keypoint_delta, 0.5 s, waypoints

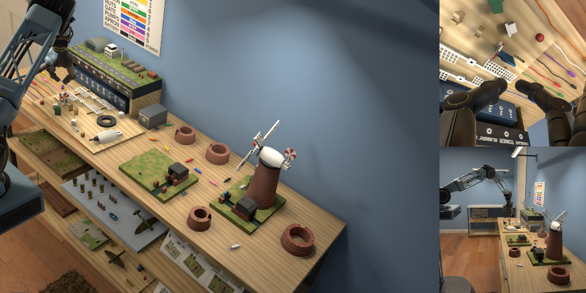R -566 967 1675, -10 96 25, -99 -12 7, 12, tips 0 -21 175, 30 120 161, 0 14 177, -30 119 162. Base. Camera 1106, 11 58 80, 98 -18 0

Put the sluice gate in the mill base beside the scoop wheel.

R527527502462497510461495467t500499501i500505495m500505501r500506495 B500500500
